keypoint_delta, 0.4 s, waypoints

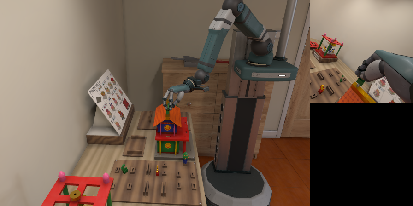R 67 466 960, -38 84 -40, -83 -50 -25, 0, tips 11 45 123, 21 43 123, 5 57 126. Base. Camera 745, 0 42 91, 100 1 0

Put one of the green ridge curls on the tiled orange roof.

R499506500502501500502502500t504514494i499494497m500487493 B500500500
